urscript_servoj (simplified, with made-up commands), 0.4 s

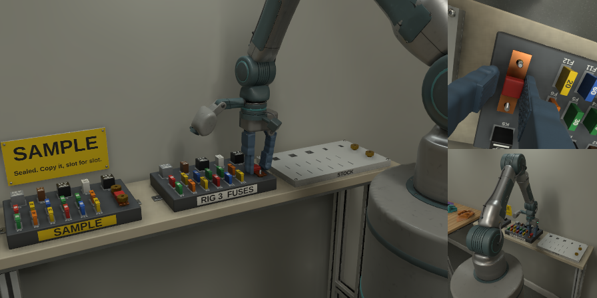R joints -1 44 107 6 29 6, 559 17 31, 0 5 -100, 19 98 5, 30. Torso joints 264. Base. Camera -322 745 489, 76 -56 -34, -59 -80 -2
servoj([-0.0106, 0.7611, 1.8754, 0.0973, 0.5003, 0.1124])
rq_move(171)
set_torso([0.264])
set_base([0.000, 0.000, 0.0000])

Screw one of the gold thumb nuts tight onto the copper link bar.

servoj([0.0113, 0.6815, 1.8923, 0.0878, 0.5638, 0.1019])
set_base([0.000, 0.000, -0.0002])
